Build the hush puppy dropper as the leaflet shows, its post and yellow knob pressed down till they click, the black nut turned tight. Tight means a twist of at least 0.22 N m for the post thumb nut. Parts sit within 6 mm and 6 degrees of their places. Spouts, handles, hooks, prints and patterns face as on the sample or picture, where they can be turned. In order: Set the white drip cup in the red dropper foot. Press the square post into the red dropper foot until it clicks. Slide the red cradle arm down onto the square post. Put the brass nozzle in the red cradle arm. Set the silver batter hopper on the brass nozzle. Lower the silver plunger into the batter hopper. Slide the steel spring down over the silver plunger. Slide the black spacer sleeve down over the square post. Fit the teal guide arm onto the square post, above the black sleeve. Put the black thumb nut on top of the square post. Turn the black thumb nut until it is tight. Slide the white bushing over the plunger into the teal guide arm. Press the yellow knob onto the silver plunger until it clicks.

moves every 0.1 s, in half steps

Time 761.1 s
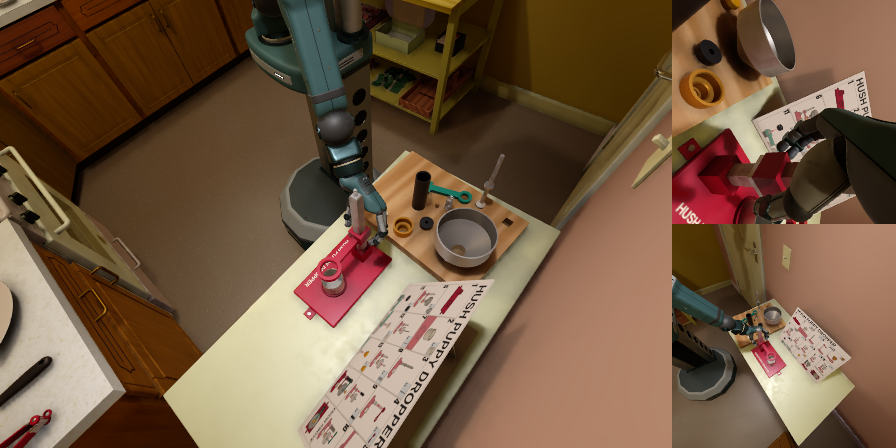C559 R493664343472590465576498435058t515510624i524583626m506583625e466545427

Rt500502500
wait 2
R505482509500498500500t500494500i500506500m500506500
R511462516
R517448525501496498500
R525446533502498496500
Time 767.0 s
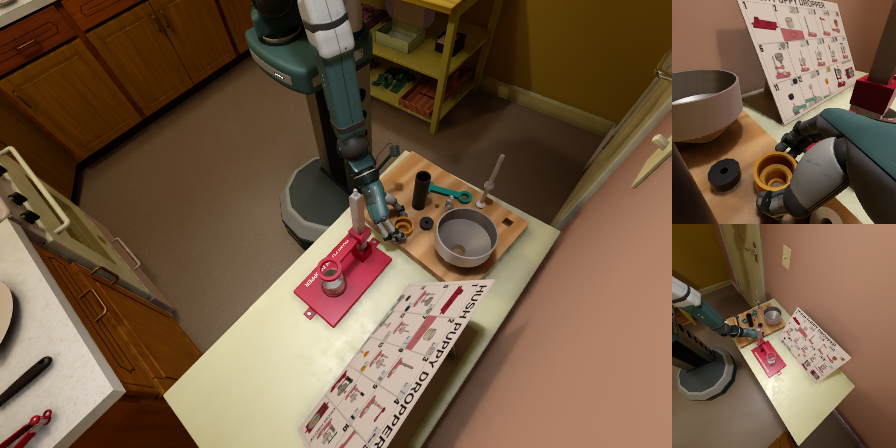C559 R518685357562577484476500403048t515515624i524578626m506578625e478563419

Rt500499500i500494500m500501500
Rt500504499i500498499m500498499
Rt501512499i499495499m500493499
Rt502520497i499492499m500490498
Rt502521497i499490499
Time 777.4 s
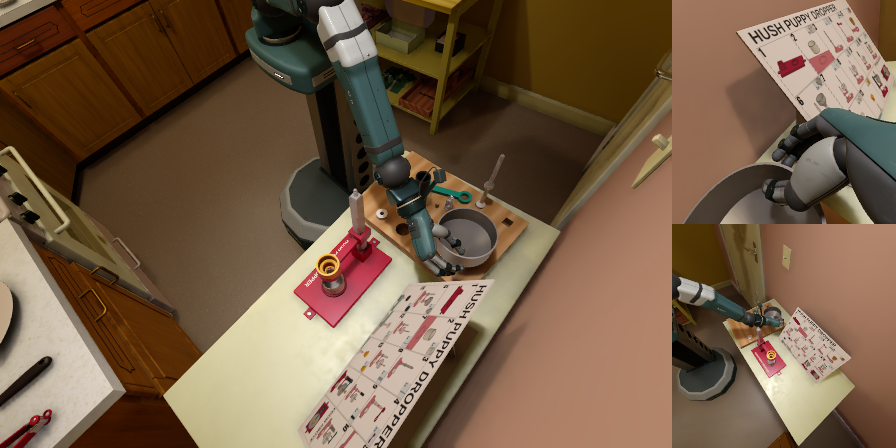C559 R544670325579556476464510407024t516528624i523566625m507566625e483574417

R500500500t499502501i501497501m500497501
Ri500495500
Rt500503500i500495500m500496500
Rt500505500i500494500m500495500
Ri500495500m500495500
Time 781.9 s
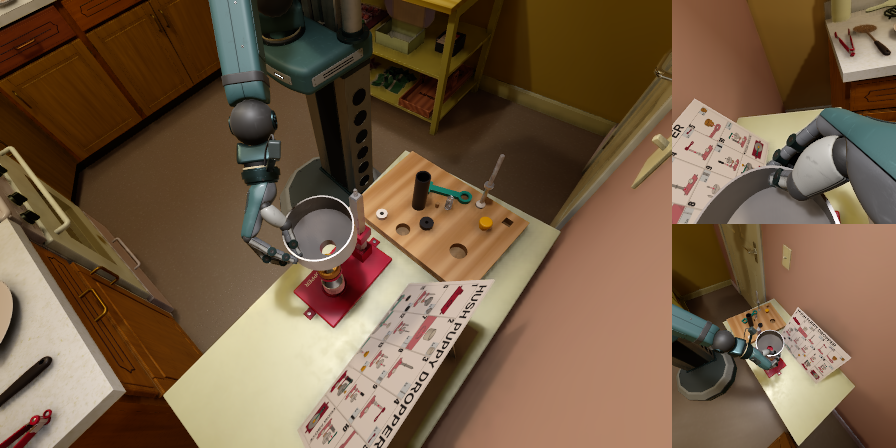C559 R463628311562560450425527439000t513540623i523548625m506552625e447539428

R480530511
R491516505
hold
R500498500500500500500
hold
R500500500
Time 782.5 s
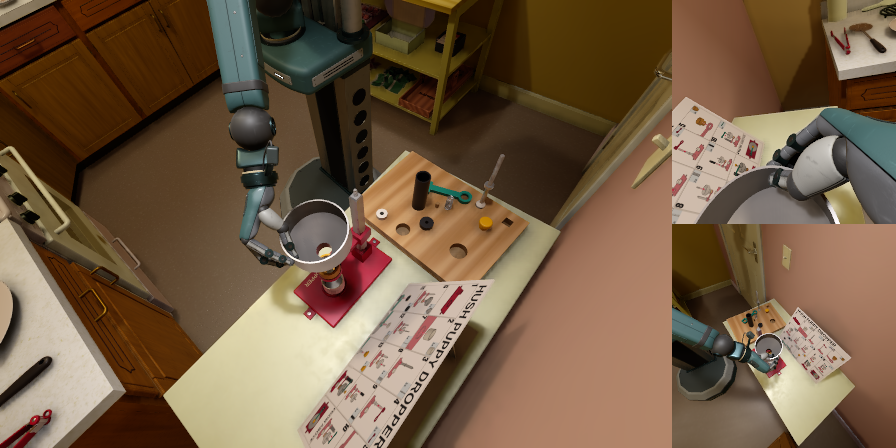C559 R461633313561560449424526440000t513540623i523548625m506552625e446540427

R505504493497496503500t510537479
R509508489493492506500
R512510488492492508500
R509508489495494507500
R505502493497496503500
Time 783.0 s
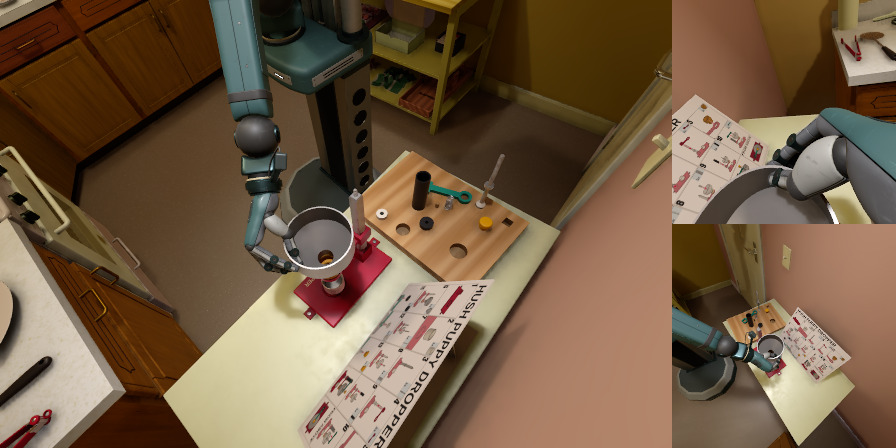C559 R463635310561561449427519435000t514540624i523549625m506552625e447543425

hold
hold
R499508502
R499516502
R500518500
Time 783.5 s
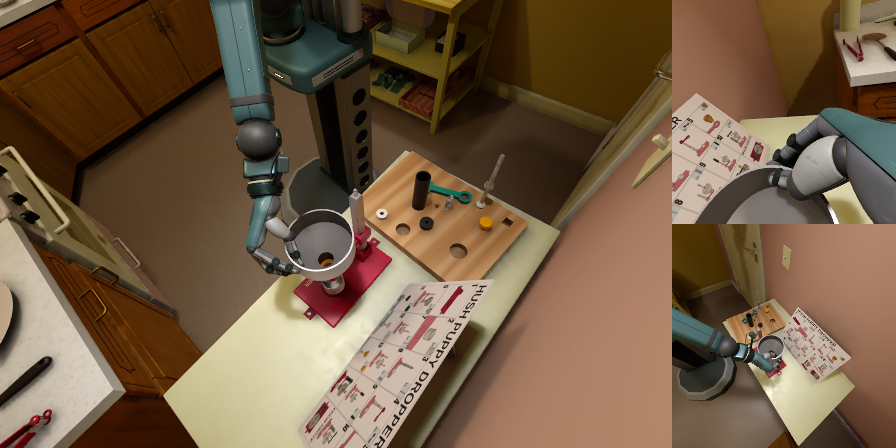C559 R463637310561561449427518434000t514540624i523549625m506552625e447544424

R500514500
hold
hold
hold
R500506500
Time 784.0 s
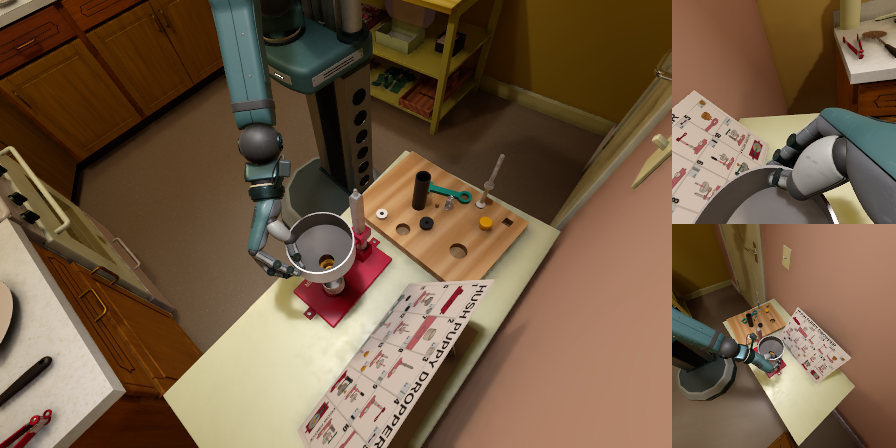C559 R463639310561561449427518434000t514540624i523549625m506552625e447545423

R500514500
R499516502
R501512503
hold
hold
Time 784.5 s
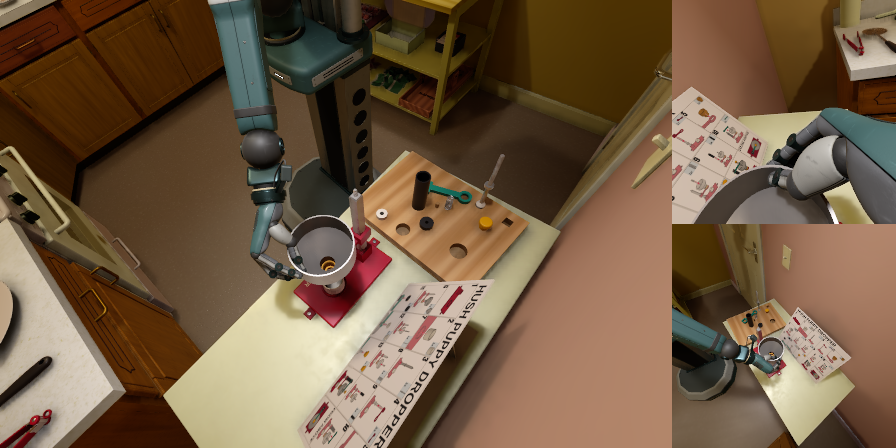C559 R463642310561561449427518434000t514540624i523549625m506552625e447547421

Rt507529486i496487494m499484491
Rt503510496i499496498m500494497
Rt500499500i500501500m500501500
R500502500t500497500i500503500m500503500
Rt500495500i500505500m500505500
Rt500484500i500519500m500516500
R500498500500500500500t501486501m500517500
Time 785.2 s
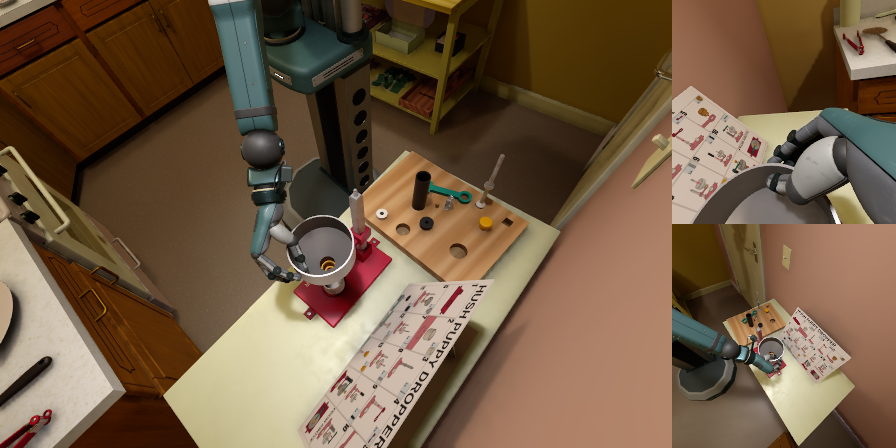C559 R463642310561561449427518434010t514533624i524557625m506560625e447547421

Rt501491501m500510500
Ri500504500
R499500502m500499500
hold
R500500500
R500496500
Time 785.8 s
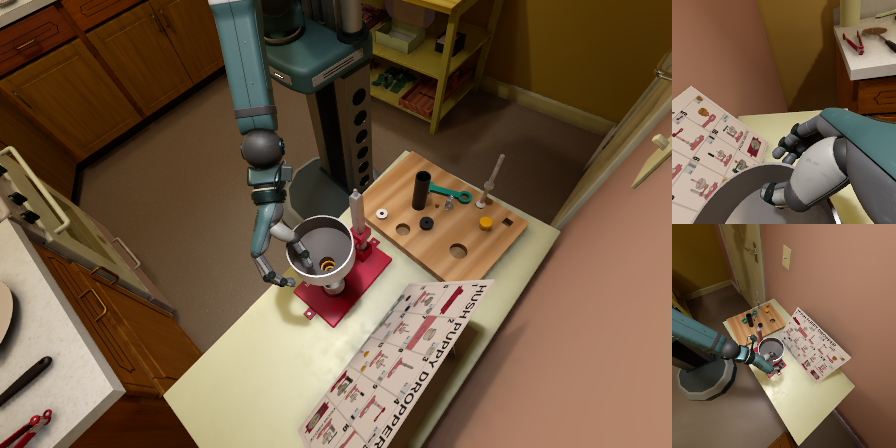C559 R463642310561561449427518434031t515524625i524569625m506570625e447547421

R499484502
R497468503
R497454503
R497450503
R497458503
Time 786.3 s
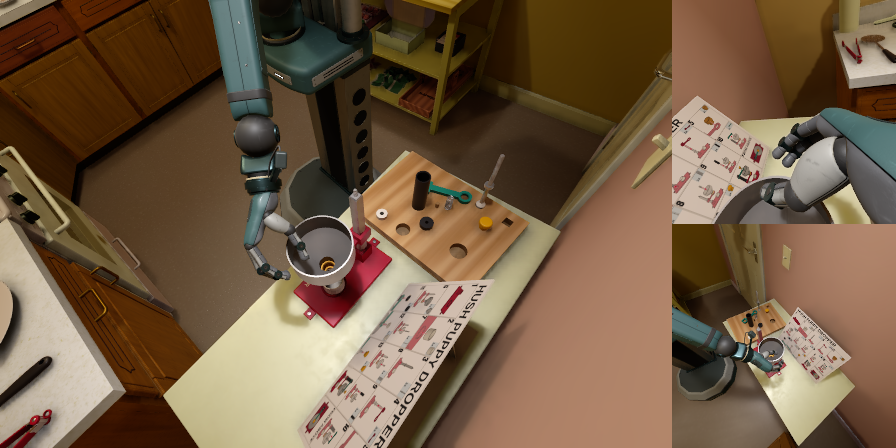C559 R462633310561561449427518435031t515524625i524569625m506570625e447542426

R497470501500500500500
R499486502
R500494500
hold
hold
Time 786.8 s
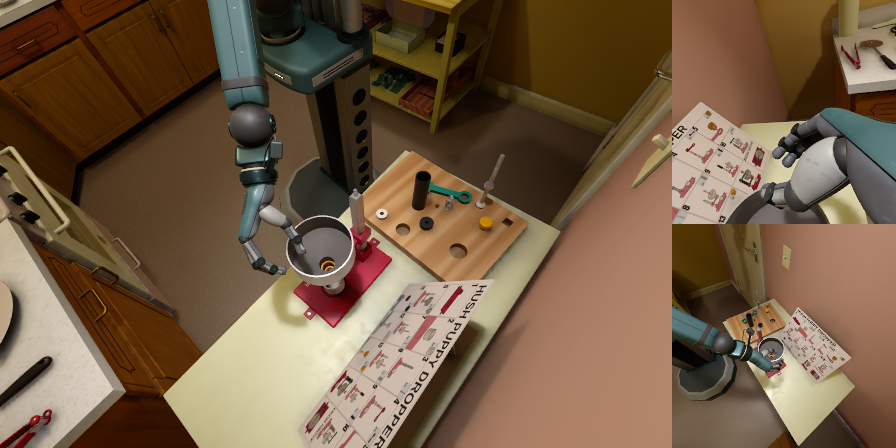C559 R462629311560561449426518435031t515524625i524569625m506570625e447540428

hold
Rt500496500i499506501m500496498
Rt500485501i497518502m499483487
Rt500473501i497529501m499474467
Rt500470499i493527498m500481461
Rt500477497i494519496m501492468
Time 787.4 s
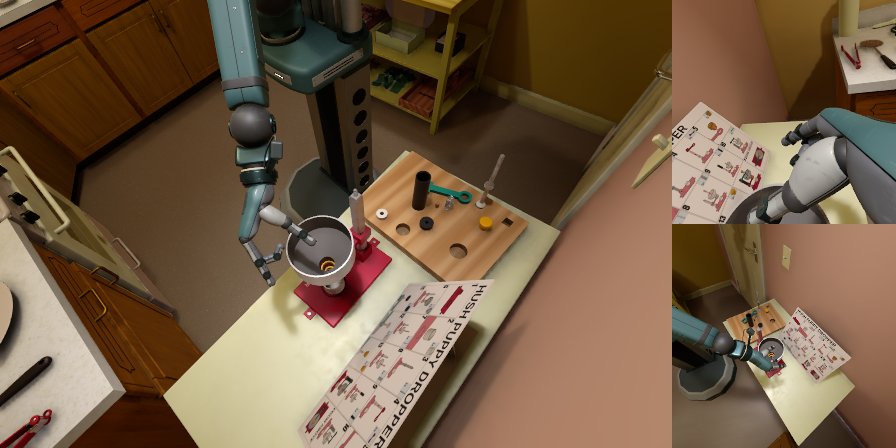C559 R462629311560561449426518435061t515496625i519600626m505544589e447540427

Ri495508497m501499480
hold
hold
R518496510500496500500t500505501i499491501
R537490520499492502500t500516501i500483501
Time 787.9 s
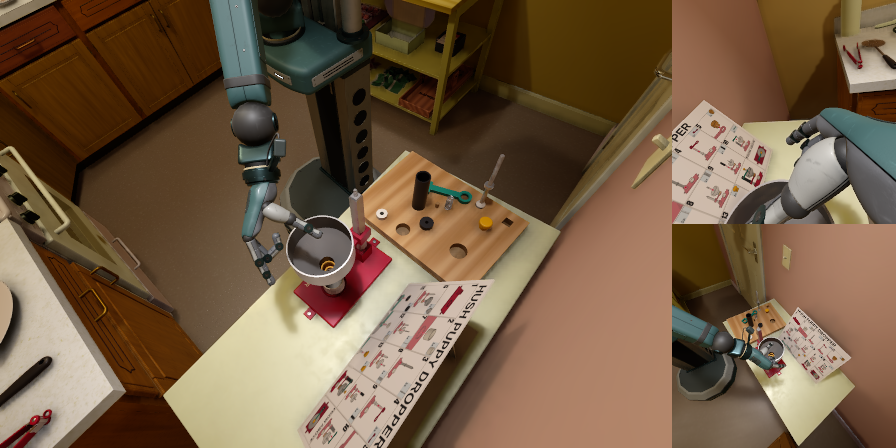C559 R464628312561561450428518433066t515491624i515599625m506544575e447539428

R557486529497490501500t500516501i500484501
R572482536497486501500t500513500i500487500
R582480542497484503500t500512500i500487500
R590480548497482503500t500514500i500488500
R593482551497482501500t500513500i500488500
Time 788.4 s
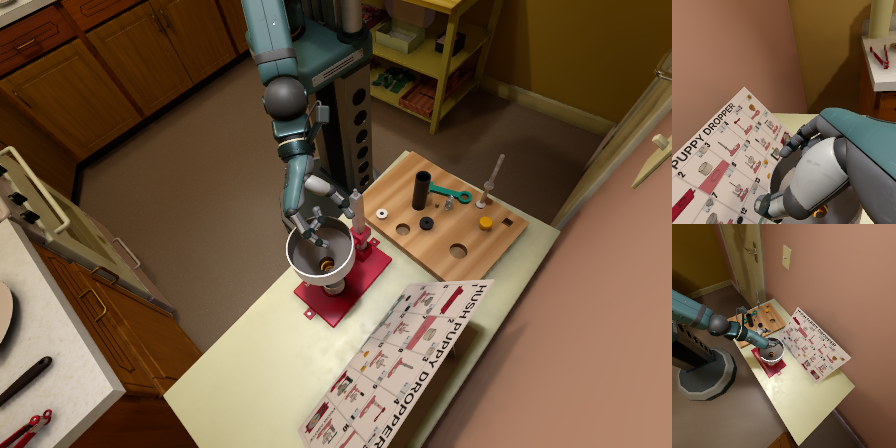C559 R485623323567561457438514423032t515514624i515577625m506544575e453534435

R593486551496480500500t500510500i500490500
R592490553495480502500t500509500i500495500
R593496558495480502500t501500500i500499500
R591504561495480502500t501508498i501489498m500500498
R588512564496480500500t500503500i500498500m500500499
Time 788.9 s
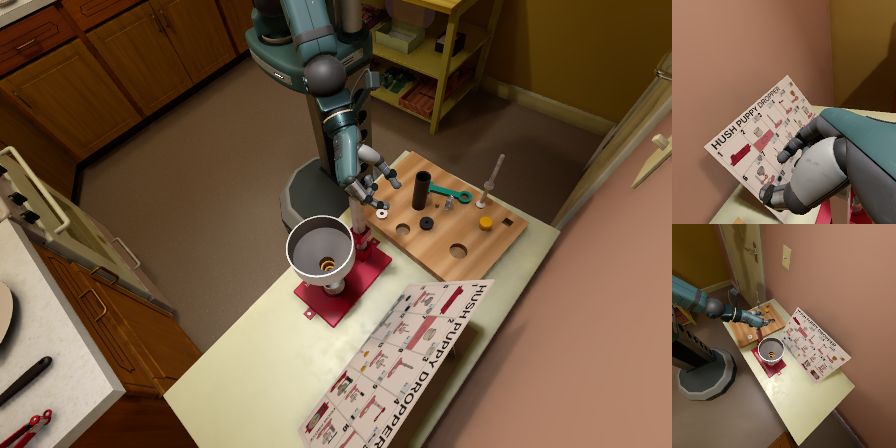C559 R507622337572560466451509413020t516522624i516569625m506544574e460530441

R583520564496480500500t500511498i501491498m500500499
R581524566496480500500t499500501i499504501m500500501
R580530567496480500500t500505499i500494499m500500499
R580532567494480499500t500496501i499504501m500500501
R581534566494480498500
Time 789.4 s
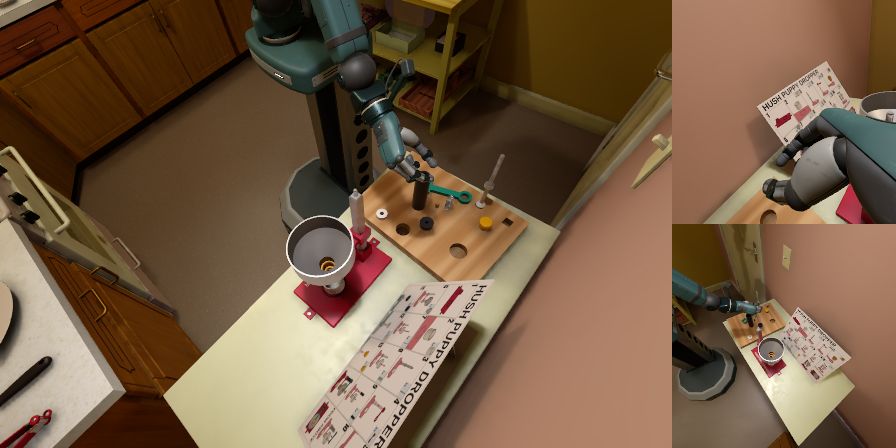C559 R531630356577559477469504405011t515528624i515565625m506544573e469531444

R579534565496480498500
R578534562496482498500
R576534557496482498500i500501500
R570532545496484498500
R558528532496488498500
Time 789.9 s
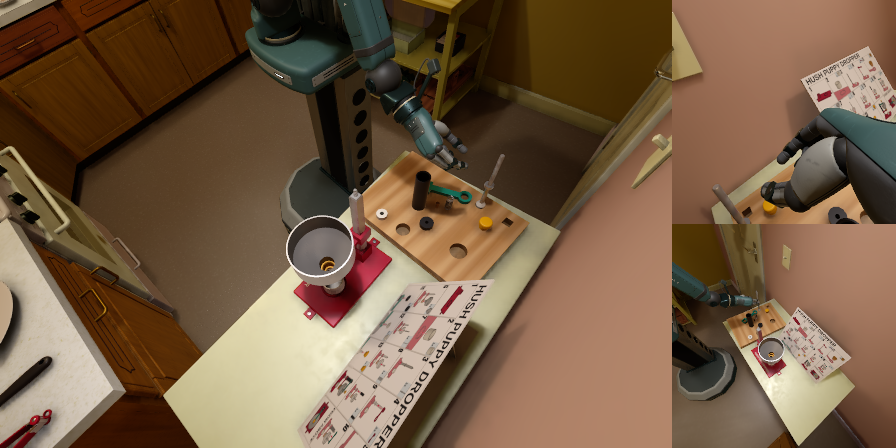C559 R551639370581558488485500401016t515525624i515568625m506544574e479537443

R545522522498490499500
R531516514500494500500
R516508509
R506502502
hold
hold
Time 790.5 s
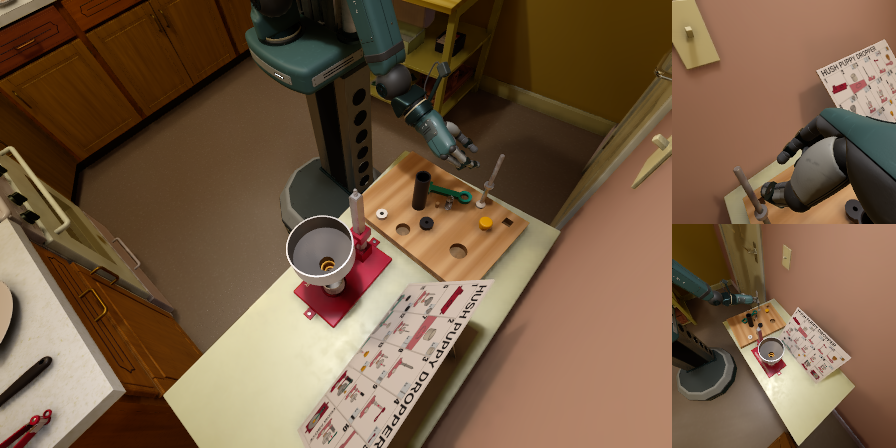C559 R556642373581557491489500401016t515525624i515568625m506544574e484540442

R513510501500498500500
R527520499500496500500
R538528497500496500500
R545530498500494500500
R540526498
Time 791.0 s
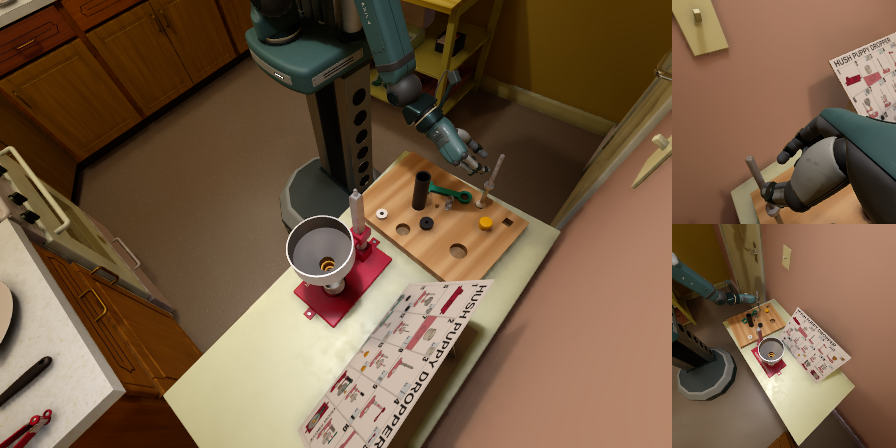C559 R564648373581558494492500400016t515525624i515568625m506544574e489546440

R531520498500496500500
R524516500
R518512499498498499500
R508508501
hold
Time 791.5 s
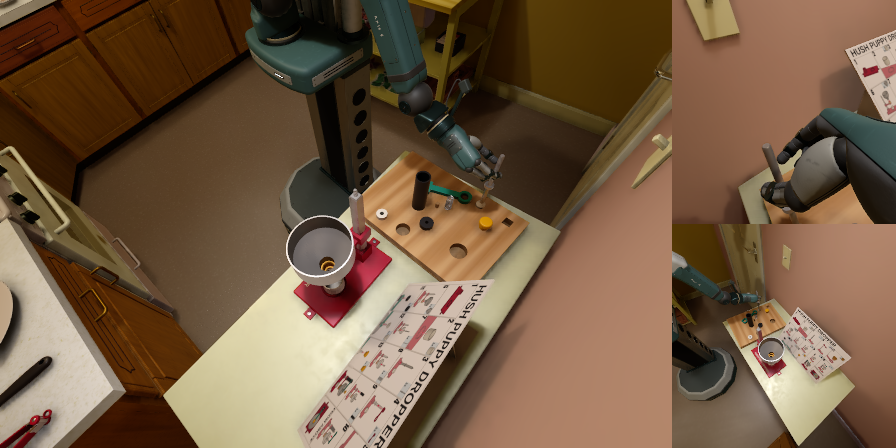C559 R570652372582557496495500400016t515525624i515568625m506544574e493551438

hold
hold
Rt500505500i500496500
hold
Rt500505500i500496500
Rt500504500i500496500
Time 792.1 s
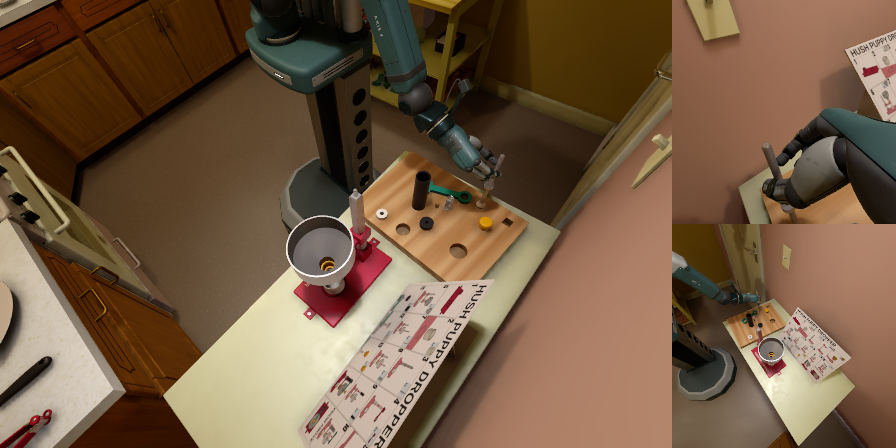C559 R570652372582557496495500400010t515530624i515564625m506544574e493551438

Rt500504500i500496500
Rt499504500i500495500
Rt499504500i500495500
Rt500504500i501495500
Rt500505500i500495500
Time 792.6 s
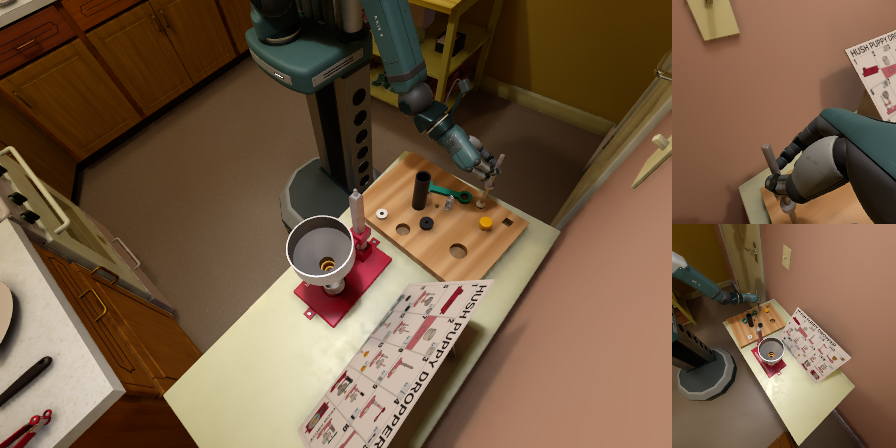C559 R570652372582557496495500400001t515535625i516558626m506544574e493551438

Rt500501500i500499500
Rt501507497i501492497m500500499
R500500500t502514495i503486494m500500497
Rt502518493i503482492
Ri503484493m500500497
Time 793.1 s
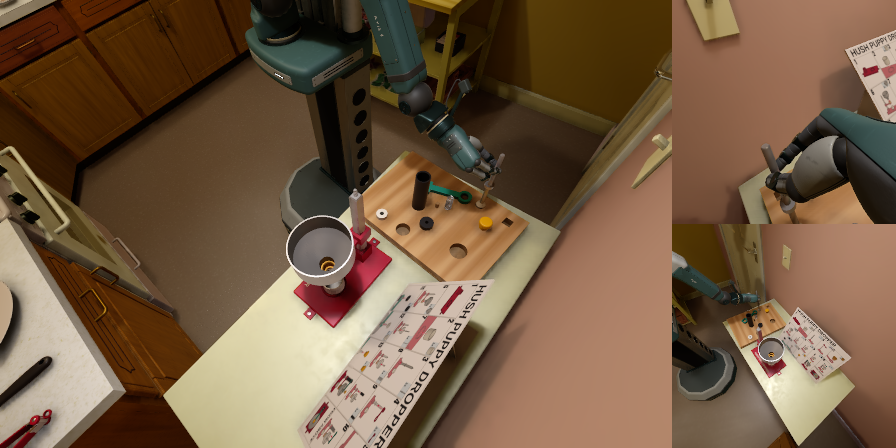C559 R570652372582557496495500400000t515536624i516555625m506544572e493551438

Rt502518493m500500497
Rm500500497
Ri503484493m500500497
R500496500
R500484500i502483493m500500497
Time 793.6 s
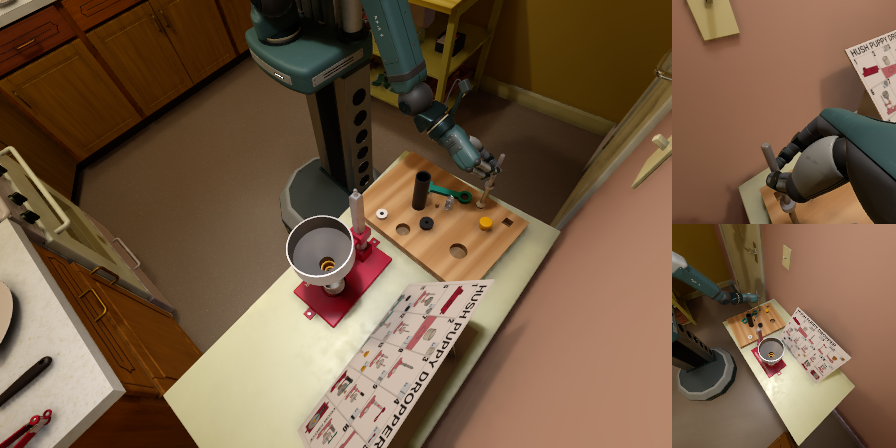C559 R570652372582557496495500400000t515537624i518556625m506544568e493551438

R500470500
R500464500500500500500t502516494m500500497
R498462499
R491456496500502500500m500501497
R478452490500504500500
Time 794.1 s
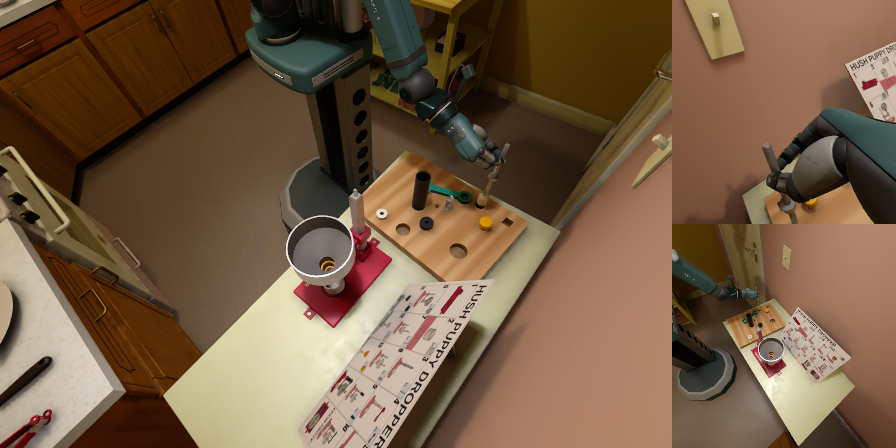C559 R569642372582557495494500400000t515537624i516556625m506544564e489545441

R460442481500508500500
R446436470500510500500
R431436463500514500500
R423438460500514500500
R421438457498516499500
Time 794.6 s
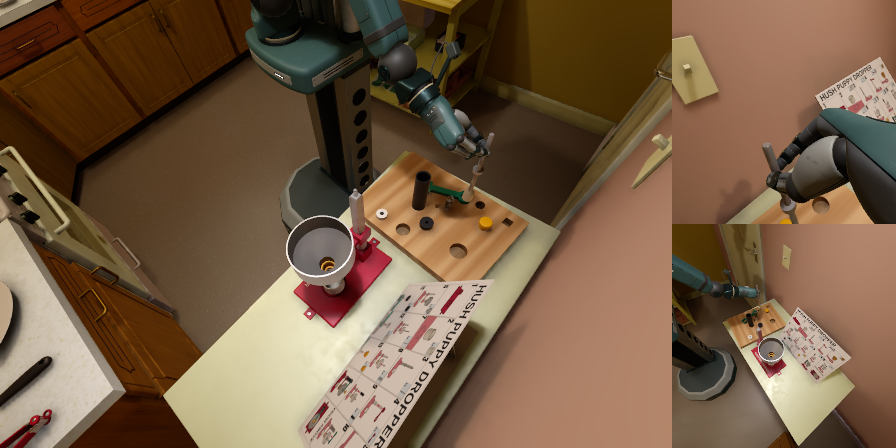C559 R554626363581557487484500401000t515537624i516556625m506545563e477534446

R420440454498516499500
R418442453500516500500
R417442455500516500500
R417442455498518499500
R417444455498518499500
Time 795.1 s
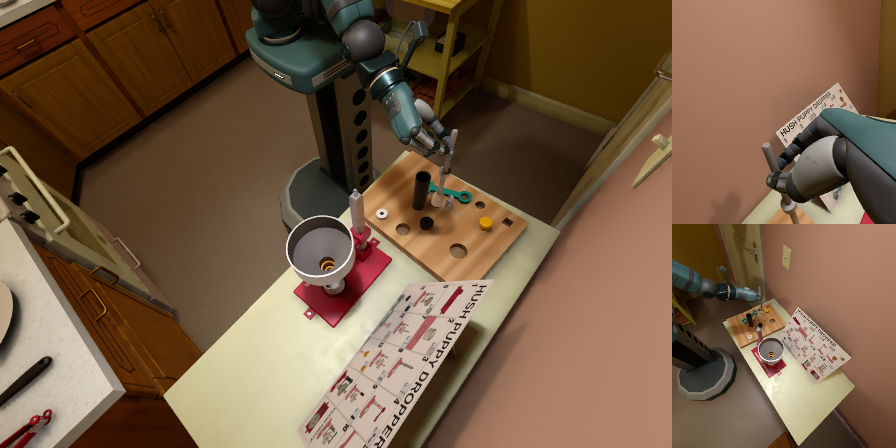C559 R532610351578556474469499405000t515537624i516556625m506545563e465526451

R417444455500518500500
R415442454500518500500
R415444454498518499500
R413448454498518499500
R411450453500518500500
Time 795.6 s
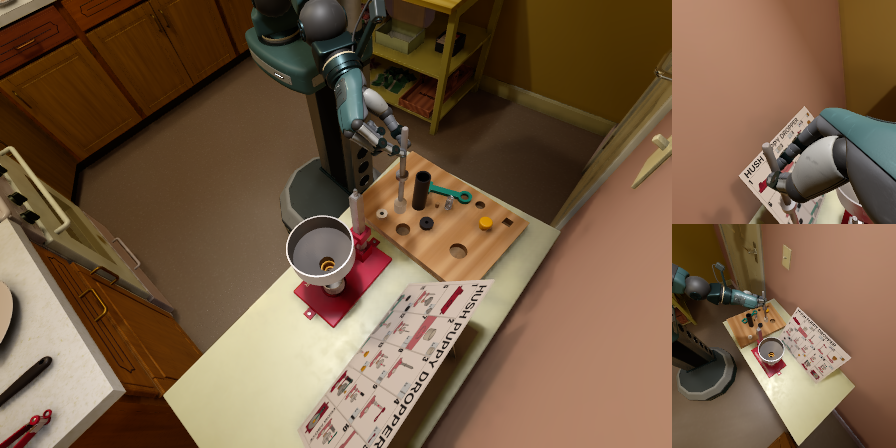C559 R509594338574555461454499411000t515537624i516556625m506545563e456522455

R409456454500518500500
R406474455499518502500
R405498459499518502500
R411530464501516503500
R421560470501514503500
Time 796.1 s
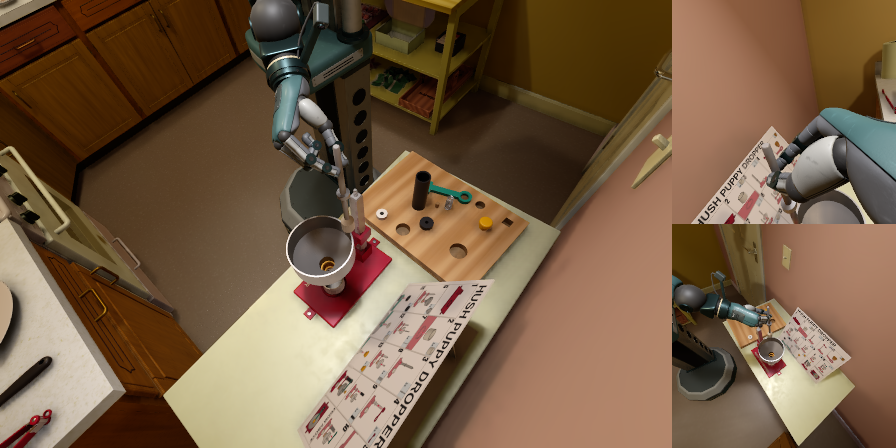C559 R485591327566556451441499419000t515537624i516556625m506545563e451522453

R436576477502512501500
R453580484502508501500
R469570491502506501500
R482560497
R492552499
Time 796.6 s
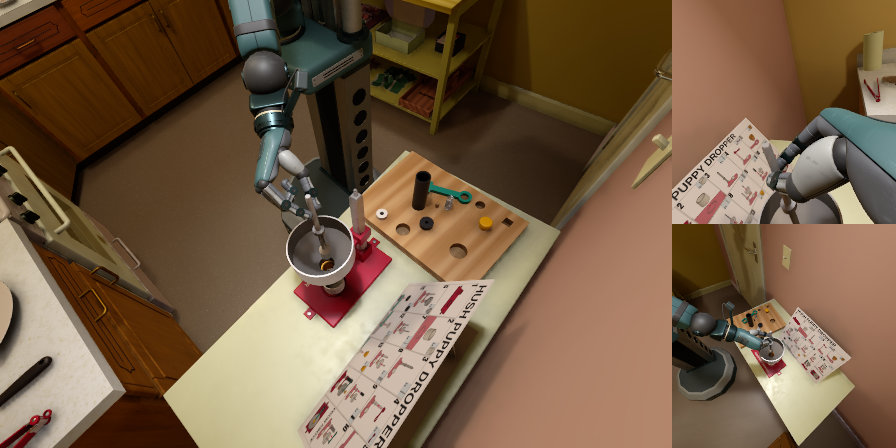C559 R474611323563558447435500424000t515537624i516556625m506545563e449528442

R496548500
R498542499
R498534499
R499520502
R499506502
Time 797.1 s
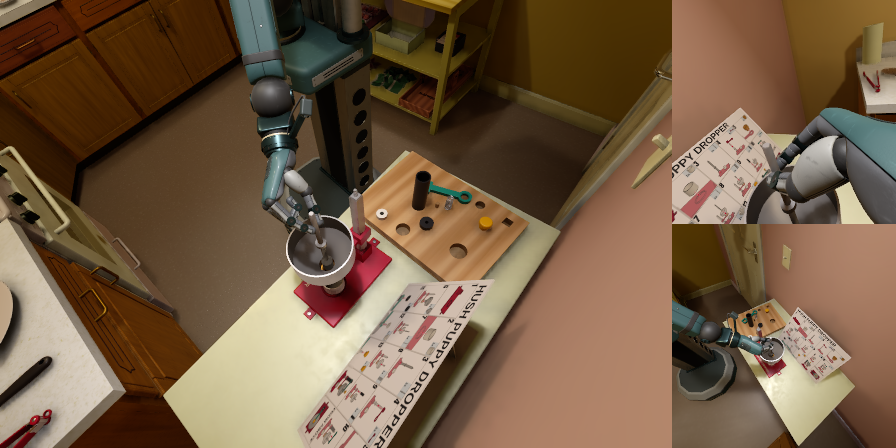C559 R473621323562558447435500424000t515537624i516556625m506545563e450532436

hold
hold
R498508499
R498518499
R498522499
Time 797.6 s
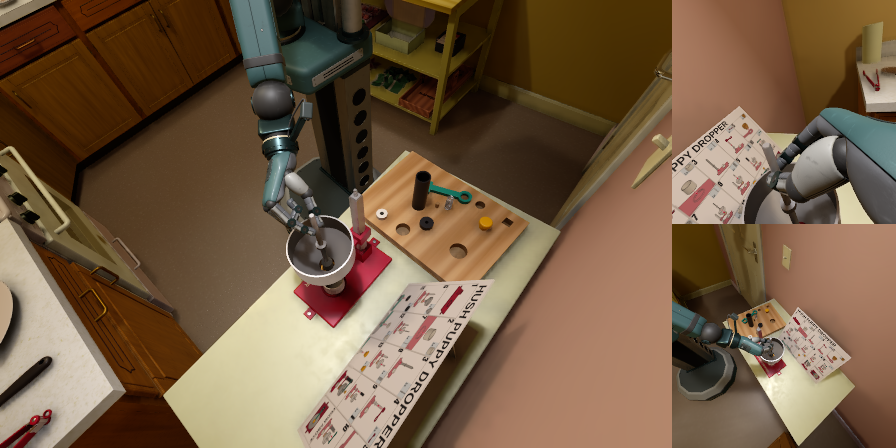C559 R473623323562558447435500424000t515537624i516556625m506545563e450533435

R500518500
R499510502
hold
hold
hold
R499506497
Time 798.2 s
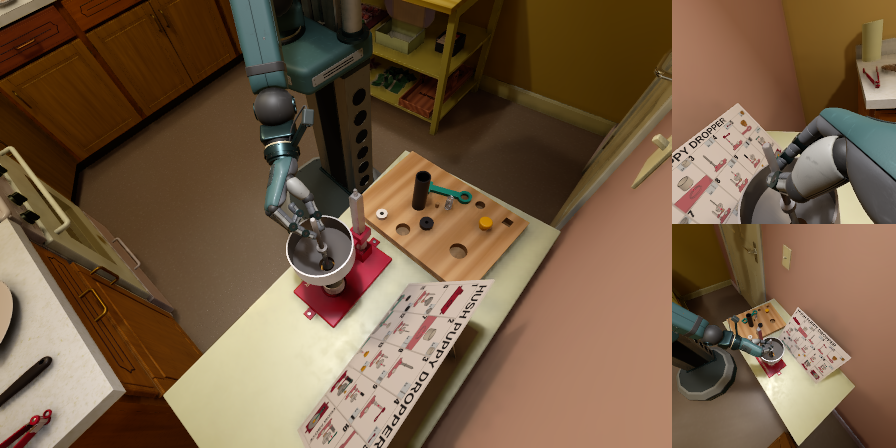C559 R473626323562558447435500424000t515537624i516556625m506545563e450534434

R497512497
R495514496500502500500
R494512498
hold
hold
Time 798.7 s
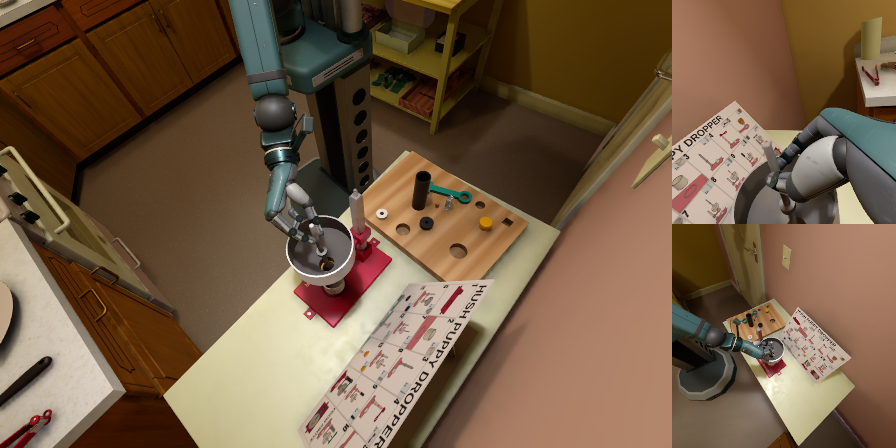C559 R472629322562558447435500424000t515537624i516556625m506545563e450536432

hold
Rt501508498i501491497
Rt501500500i500499500
Rt500498500i500502500
Rt500496500i500504500
Rt500491500i500510500m500500502
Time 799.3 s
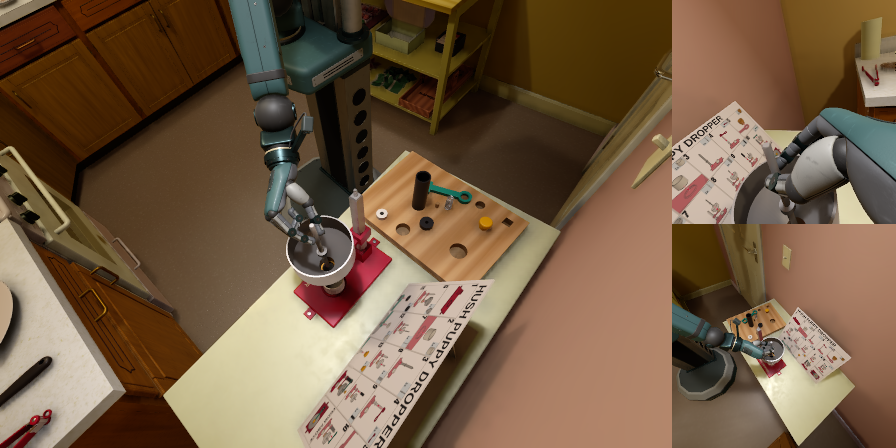C559 R472629322562558447435500424003t515534624i516558625m506545563e450536432

Rt500491500i499510500m500500504
Rt500494500i499507500m500499505
Ri499502500m500499507
Rm500499506
R500500500m500501504
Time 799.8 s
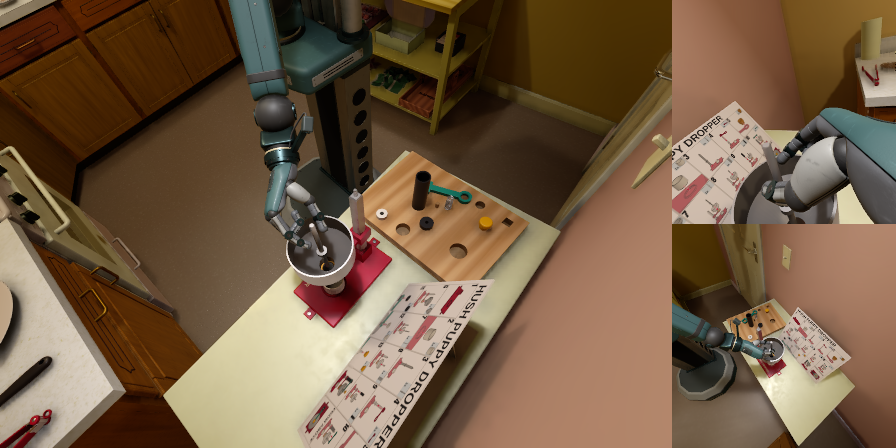C559 R472629322562558447435500424015t515526624i515568625m507544571e450536432

Rm500500502
Rm500500502
hold
Rm500500502
hold
R493494506t500496500i500504500
R479482517500504500500
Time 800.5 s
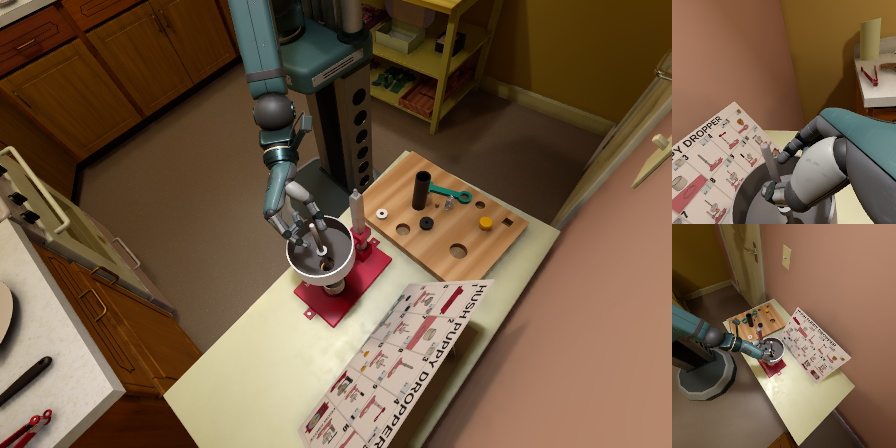C559 R471628323562558446434500425017t515525624i515569625m507544574e450535432

R474472535498502504500i500503500
R478466551497496512500
R494470559498490519500
R514482554498484525500
R529494550498478530500
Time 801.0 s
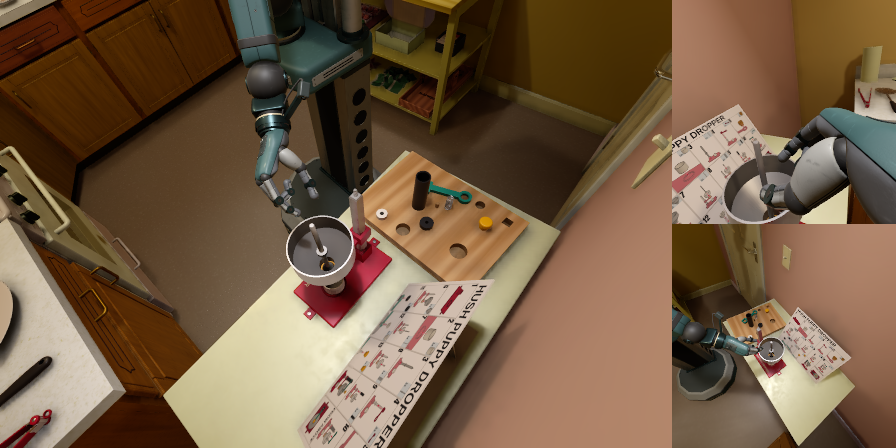C559 R469621336556566450442488420020t515522624i515571626m507544574e448527444

R537500546498476530500
R540500544496476529500
R541502542494476528500
R542504540495476526500
R542506538495476526500
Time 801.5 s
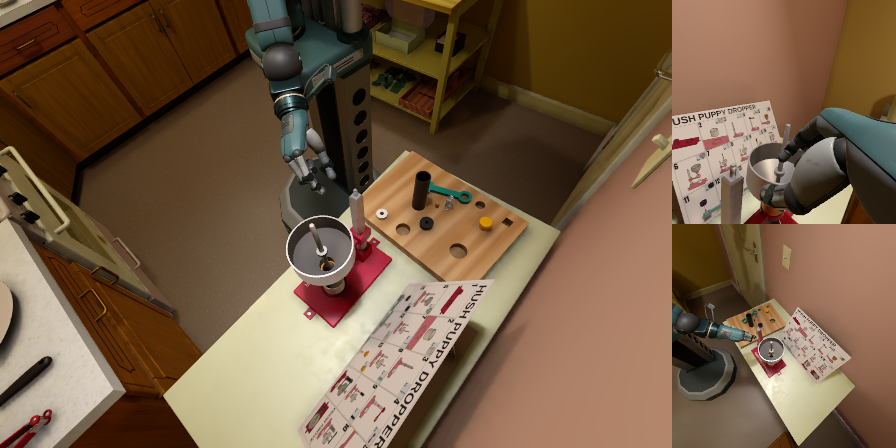C559 R479623348546578458467472410020t515522624i515571626m507544574e451523451

R542508538495476526500
R542506538495474526500
R543508536493474527500
R544512534493474525500
R544516534493474525500
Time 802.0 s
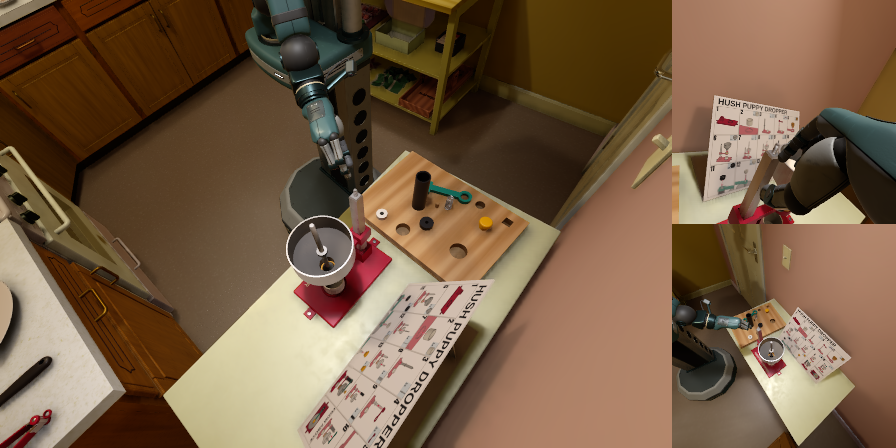C559 R490626358534586463497461408020t515522624i515571626m507544574e454522454

R545518533491474525500
R546522531491474525500
R546524531491474525500
R546526529491474525500
R546526529491474525500
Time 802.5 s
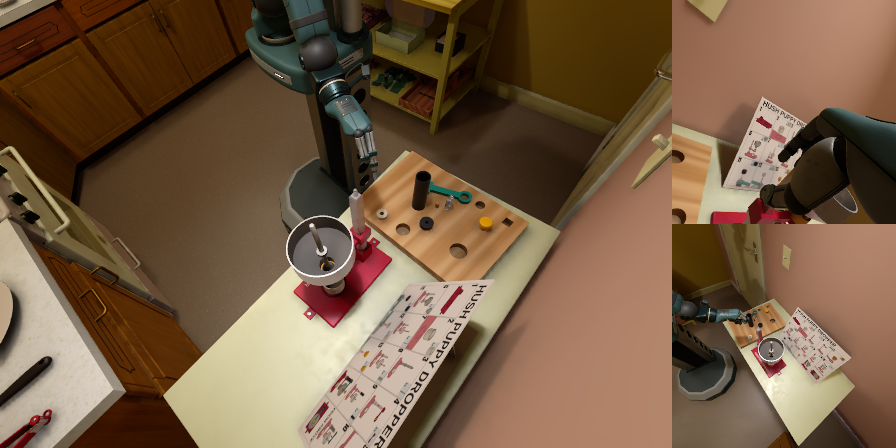C559 R501632366521590462530457415020t515522624i515571626m507544574e458523453

R546526529490474524500
R545526528490474524500
R545526528488474523500
R544526530489474521500
R544526530489474521500
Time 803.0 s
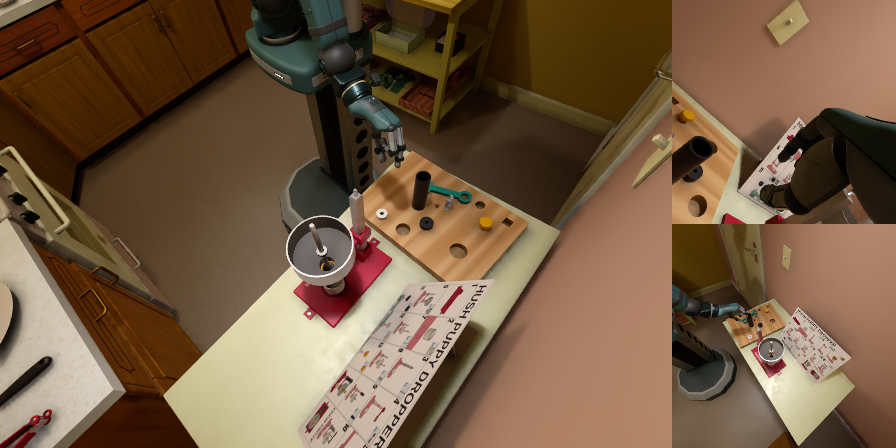C559 R512639373511589456559459430020t515522624i515571626m507544574e465526451

R544528530488474523500
R542528529486474522500
R543528527487474520500
R545528528487474520500
R544528530484474521500
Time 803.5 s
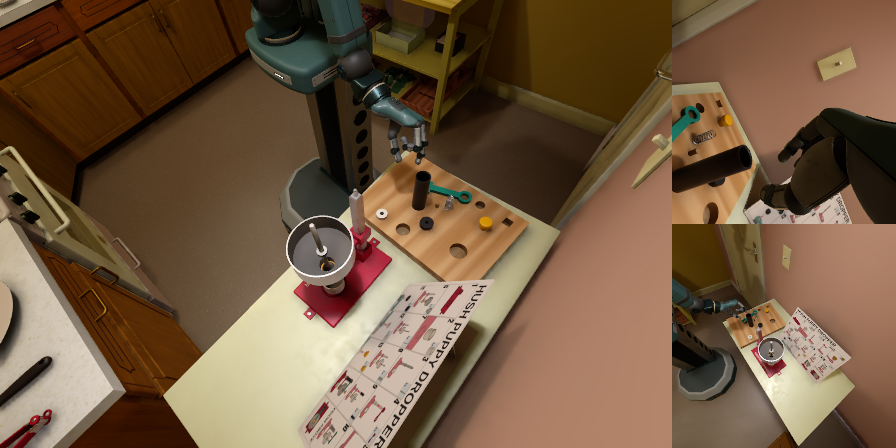C559 R523647380505584447581466453020t515522624i515571626m507544574e473530448

R542528529484474521500
R542530529485474520500
R544530530483474519500
R543530527482474521500
R543530525482474521500
